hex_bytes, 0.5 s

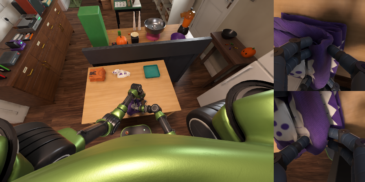R 22 911 230, -30 94 15, 94 33 -14, 29, tips 0 -26 146, 12 20 147, -12 20 147. L 6 910 330, -25 96 -15, 96 27 7, 25, tips 0 22 146, 12 -20 147, -12 -21 147. Base. Camera 982, 0 90 44, 100 0 0

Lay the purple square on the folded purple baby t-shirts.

84589677D78C8207E7B268007FA7F480084180180083E8007F58A278579A7F5811B3E8008457FF8007BB8008007BC7FF800800800
